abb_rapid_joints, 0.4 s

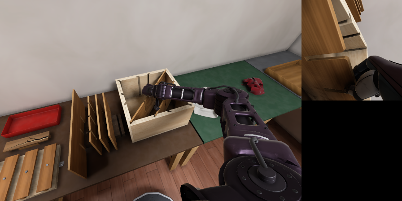R joints 58 49 -82 85 26 -34 14, 610 -245 183, 40 -39 -83, 74 67 5, 3, tips 12 31 104, 20 46 106, 5 47 105, -8 33 50, -17 32 45. Torso joints 826. Base. Head -24 49. Camera 123 -33 745, 60 -27 -76, -41 -91 0
MoveAbsJ [58.4,49.0,-82.3,84.7,26.1,-34.0,13.9], vmax, fine, tool0;
g_MoveTo 2.7;
Set_thumb [12.2,31.4,104.1];
Set_index [19.6,46.5,105.8];
Set_middle [5.2,46.8,105.3];
Set_ring [-7.8,33.2,49.6];
Set_little [-17.0,32.2,45.4];
Set_torso [825.5];
Set_base [0.0,0.0,0.0];
Set_head [-24.0,49.0];

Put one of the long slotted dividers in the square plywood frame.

MoveAbsJ [57.5,48.4,-82.0,83.7,25.0,-33.4,14.3], vmax, fine, tool0;
g_MoveTo 0.0;
Set_thumb [18.0,66.4,83.3];
Set_index [15.5,26.4,95.8];
Set_middle [4.1,29.5,94.8];
Set_ring [-8.0,33.4,49.2];
Set_little [-16.6,32.1,45.6];
Set_base [-0.2,-0.1,0.0];
Set_head [-23.9,49.0];
